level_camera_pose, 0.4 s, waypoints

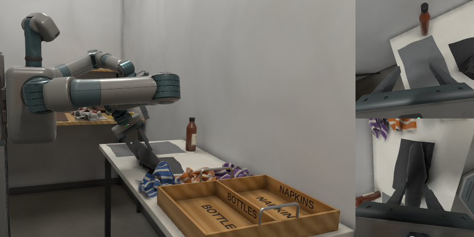R -136 390 1464, 49 85 19, -79 52 -31, 56. L -158 265 1773, 39 90 17, 17 11 -98, 100. Base. Camera 445, 1 16 99, 100 -4 0
R466597616549585519421552469056 L461566693539590517517511402100 B500500500

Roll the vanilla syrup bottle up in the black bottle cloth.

R465597616550584519422554469051 L460566693
